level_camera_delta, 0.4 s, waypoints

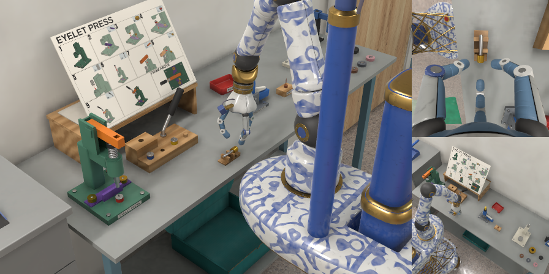R 74 967 1424, -9 99 -11, -32 7 94, 46, tips 0 -31 146, 26 16 146, -27 16 146. Base. Camera 1033, -1 56 83, 100 2 0

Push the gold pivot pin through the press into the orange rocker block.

R500504499500501501501t500500500i500500500m500501500 B500500500
